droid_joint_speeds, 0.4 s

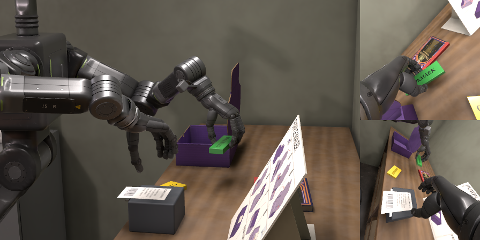R joints 54 96 -57 113 127 -47 -51, 378 -363 1017, 13 16 -98, 60 77 20, 60, tips 15 9 124, 21 84 125, 4 84 126, -12 85 122, -28 87 109. L joints 62 3 -53 83 29 -86 35, 553 -62 975, 0 0 -100, -94 35 0, 35, tips 16 -21 124, 21 -71 125, 4 -70 125, -12 -70 122, -27 -67 109. Torso joints 318. Base. Camera 513 -1616 1398, -5 97 -22, 100 5 -2

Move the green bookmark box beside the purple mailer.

[0.00, 0.00, 0.00, 0.00, 0.00, 0.00, 0.00, 0.37, 0.000, 0.000, 0.000, 0.000, 0.000, 0.000, 0.000, 0.000, 0.000, 0.000, 0.000, 0.000, 0.000, 0.000, 0.000, -0.04, 0.07, 0.01, 0.27, -0.01, -0.18, 0.10, 0.79, 0.000, 0.000, 0.000, 0.000, 0.000, 0.000, 0.000, 0.000, 0.000, 0.000, 0.000, 0.000, 0.000, 0.000, 0.000, 0.000, 0.000, 0.000, 0.000]
